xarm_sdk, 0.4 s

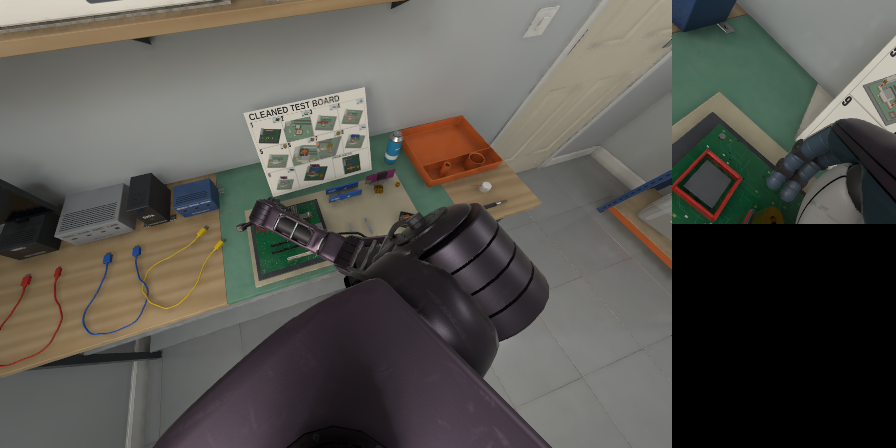R 531 -136 58, -1 0 -100, 91 -41 -1, 25, tips 4 17 104, 20 55 105, 5 55 105, -8 34 55, -18 33 50. Base. Head -42 62. Camera 97 -47 728, 35 -31 -88, -67 -74 0
arm.set_servo_cartesian([531.0, -136.3, 57.9, -179.7, 0.2, 65.6])
arm.set_gripper_position(263)
arm.move_thumb(3.9, 17.4, 104.0)
arm.move_index(20.0, 55.0, 105.4)
arm.move_middle(5.0, 54.9, 105.4)
arm.move_ring(-8.4, 33.5, 55.0)
arm.move_little(-17.6, 32.6, 50.2)
base.move(0.0, 0.0, 0.0)
head.move(-41.9, 61.7)

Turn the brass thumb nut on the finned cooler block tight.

arm.set_servo_cartesian([507.7, -123.4, 57.8, -179.9, 0.0, 65.6])
arm.set_gripper_position(199)
arm.move_thumb(13.4, 23.8, 104.7)
arm.move_index(19.6, 54.9, 105.3)
arm.move_middle(5.0, 55.1, 105.5)
arm.move_little(-17.3, 32.6, 50.3)
base.move(0.3, 0.2, 0.1)
